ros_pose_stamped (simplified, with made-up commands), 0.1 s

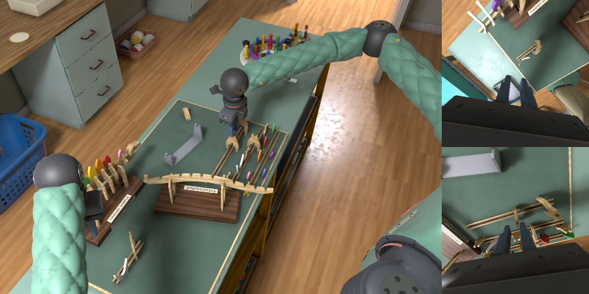R 759 -24 114, 0 0 -100, 32 -95 0, 20. L 627 566 274, -1 0 -100, -46 -89 0, 20. Camera 77 653 1069, 50 -46 -73, -67 -74 0
right_pose: {position: {x: 0.7585, y: -0.0237, z: 0.1142}, orientation: {x: 0.987, y: 0.160, z: 0.002, w: 0.001}}
right_gripper: {position: 0.0201}
left_pose: {position: {x: 0.6269, y: 0.5656, z: 0.2743}, orientation: {x: 0.971, y: -0.237, z: -0.003, w: 0.002}}
left_gripper: {position: 0.0202}

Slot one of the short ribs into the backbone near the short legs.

right_pose: {position: {x: 0.7604, y: -0.0278, z: 0.1138}, orientation: {x: 0.988, y: 0.156, z: 0.001, w: 0.001}}
left_pose: {position: {x: 0.6272, y: 0.5653, z: 0.2758}, orientation: {x: 0.971, y: -0.237, z: -0.002, w: 0.002}}
